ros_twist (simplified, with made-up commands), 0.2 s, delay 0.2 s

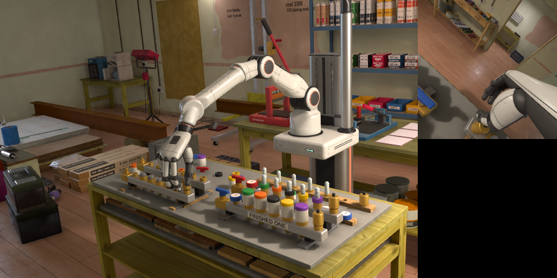R 885 7 128, -1 0 -100, 99 16 -1, 30, tips 30 42 176, 34 94 178, 9 94 177, -14 57 92, -30 56 83. Base. Camera 1917 1268 742, -66 -70 -27, -71 70 -8

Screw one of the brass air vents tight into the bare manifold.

twist: {linear: {x: -0.039, y: -0.049, z: 0.004}, angular: {x: 0.00, y: 0.00, z: 0.00}}
gripper: {position: 0.031}
thumb: {thumb_x: -0.012, thumb_y: -0.015, thumb_z: -0.002}
index: {index_x: 0.000, index_y: 0.000, index_z: 0.000}
middle: {middle_x: 0.000, middle_y: 0.000, middle_z: 0.000}
ring: {ring_x: 0.000, ring_y: 0.000, ring_z: 0.000}
little: {little_x: 0.000, little_y: 0.000, little_z: 0.000}
cmd_vel: {linear: {x: 0.000, y: 0.000}, angular: {z: 0.00}}
